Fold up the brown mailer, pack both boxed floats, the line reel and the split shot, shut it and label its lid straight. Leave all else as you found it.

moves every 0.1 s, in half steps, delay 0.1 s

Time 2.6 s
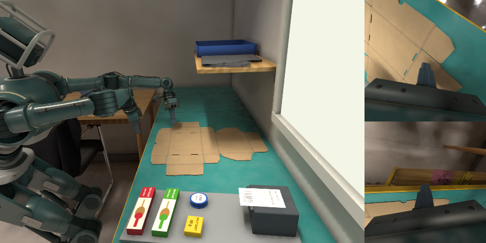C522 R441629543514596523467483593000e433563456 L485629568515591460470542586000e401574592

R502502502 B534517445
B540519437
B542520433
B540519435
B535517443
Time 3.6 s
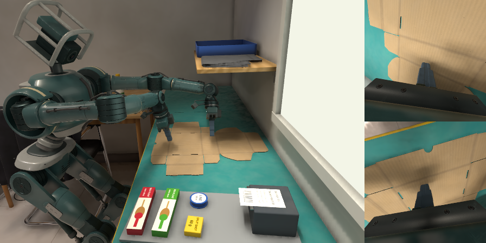C522 R480629520521596516502483598000e443563441 L530629528499591458502542591000e461574579

hold
hold
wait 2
R500504500 L500504500
R500508500 L500508500
R500512500 L502512500
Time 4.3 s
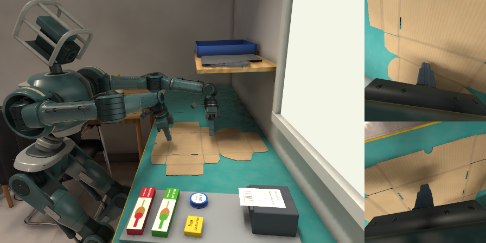C522 R480629520521596516502483599000e443563441 L530629528499591458502542591000e461574579

R500512500 L502512500
R500512502 L502512500
R500512502 L502510502
R500512500 L502512502
R500510500 L500512500
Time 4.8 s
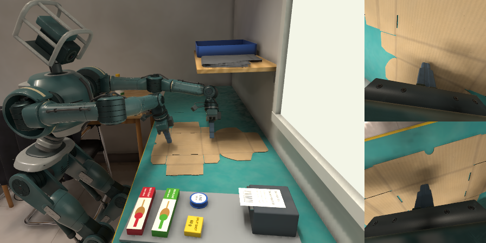C522 R480632520521596516502483599000e443565441 L530632528499591458502542591000e461576578

R500510500 L500512500
R500512502 L502510500
R500512502 L502510500
R500512500 L502510500
R500512500 L502512500
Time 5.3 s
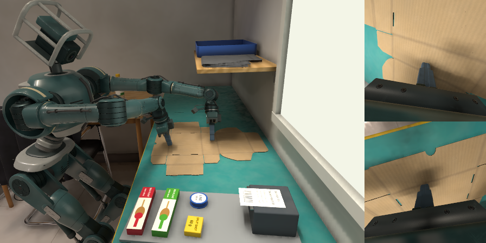C522 R480636520521596516502483599000e443567442 L531635528499591458502542591000e461578577

R500512500 L502514500
R500498500 L500500500
hold
hold
hold
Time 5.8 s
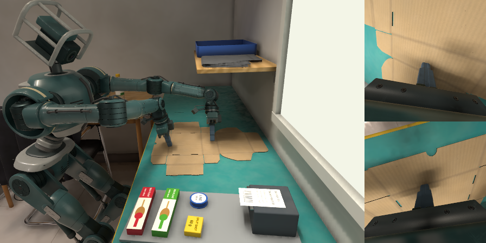C522 R480636520521596516502483599000e443567442 L531636528499591458502542591000e461578576

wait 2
R500504500 L498508500
R500506500 L498514500
R500510500 L498520500
R498512500 L498524498
R492512500 L490524500
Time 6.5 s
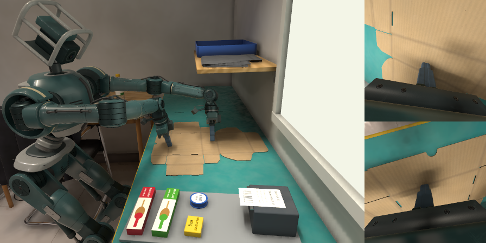C522 R480637520522596517502483598000e443567442 L531636528500590457502543590000e461578576

R482512502 L480524500
R467512501 L465524501
R455512501 L455522499
R453514502 L449524500
R451514502 L447526501
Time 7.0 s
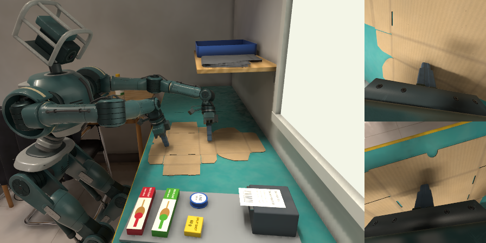C522 R475637520523596517501483598000e443566440 L527636529502590457502543590000e459578586

R451514502 L445526501
R453512502 L447526501e490498533
R459512500 L453526500
R469514500 L463526500
R480512500 L473524499
